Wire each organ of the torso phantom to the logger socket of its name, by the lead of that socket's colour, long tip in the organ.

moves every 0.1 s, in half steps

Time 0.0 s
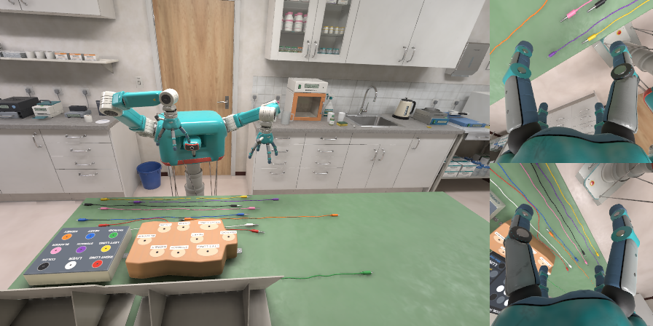C528 R417608499500600500594500533126t500427623i572500623m500572623r428500623e347567509 L528623504499600501406499467126t500573623i573500623m500427623r427500623e540581575

R499498502 L499496502
R499494502e501504493 L499492502
R500484503e503510481 L500482503e504500498
R499470504e505508478 L500470503e508496496
R499458502e507500480 L500460503e505484497
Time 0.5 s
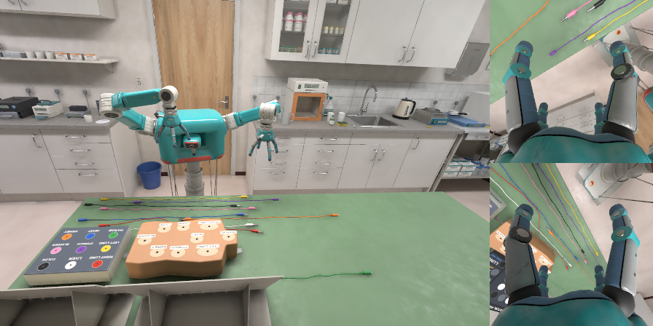C528 R417604499500600500594500533126t500427623i572500623m500572623r428500623e348568506 L528618504499600501406499467126t500573623i573500623m500427623r427500623e541580575

R499448502e510490482 L499448502e501474496
R499448504e510484485 L499446502e501470496
R500452503e507478488 L499450502e500468497
R499456502e506476492 L499454502e501466498
R499458502e506476492 L499458502e501468498
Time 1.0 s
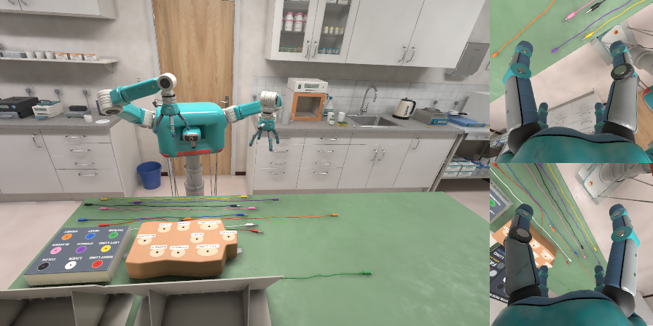C528 R417591499500600500594500533126t500427623i572500623m500572623r428500623e350563503 L528605504499600501406499467126t500573623i573500623m500427623r427500623e541571574

R500458503e506476492 L500458503e501468498
R500456503e505474494 L500456503498500499500e501466498
R499458502e505474494 L499458502e501468498
R499458502e506476492 L499456502e500468497
R499458502e506476492 L499456502e500468497
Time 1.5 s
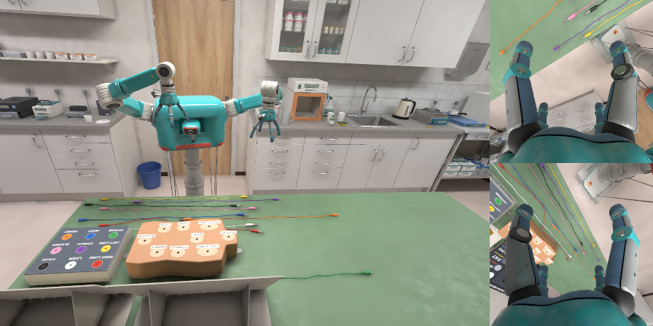C528 R417579499500600500594500533126t500427623i572500623m500572623r428500623e352556501 L528594504499600500406500467126t500573623i573500623m500427623r427500623e541562573

R500458503e508476494 L499458502e500468497
R500460503e508478494 L500462503e501470496
R500464503e506480492 L500464503e503474497
R499472502e502482491 L499472502e504476498
R497484503e499488494 L499482502e503488497
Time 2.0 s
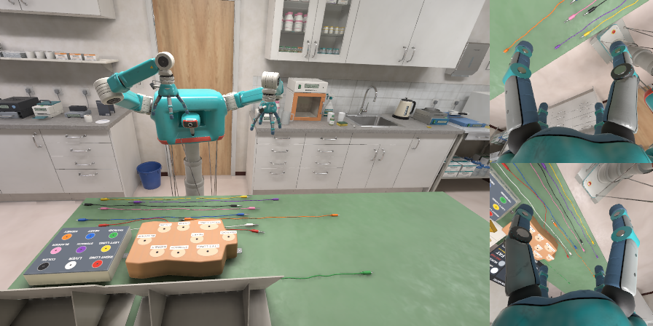C528 R417571499500600500594500533126t500427623i572500623m500572623r428500623e353550499 L528586504499600500406499467126t500573623i573500623m500427623r427500623e542554572

hold
L500498503
hold
hold
hold
B500500497
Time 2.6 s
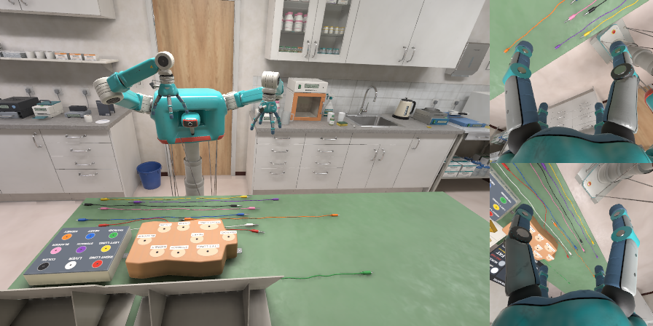C528 R417571499500600500594500533126t500427623i572500623m500572623r428500623e353550499 L528586504499600500406500467126t500573623i573500623m500427623r427500623e542554572

B500500489
B499500477
L496496502 B498499465
B498498456
L497496500 B498497448
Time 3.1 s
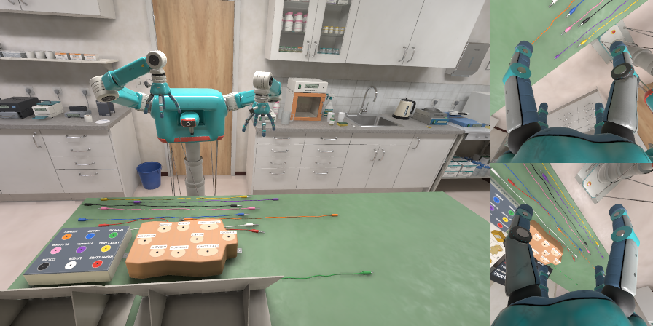C528 R406570501500600500598500522126t500427623i572500623m500572623r428500623e345549506 L517585494499600500403499478126t500573623i573500623m500427623r427500623e540554561

R498498499 B498495440
B498494432
R497498500 L497498500 B497492427
B497489425
B497486423
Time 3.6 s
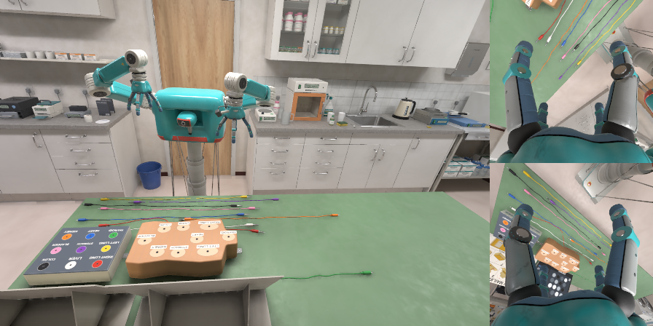C528 R382571508500600500600500496126t500427623i572500623m500572623r428500623e325550528 L488585472499600500400499504126t500573623i573500623m500427623r427500623e527554533

L498498499 B497484422
R498498499 B497481423
B498478425
B499476430
B500473436
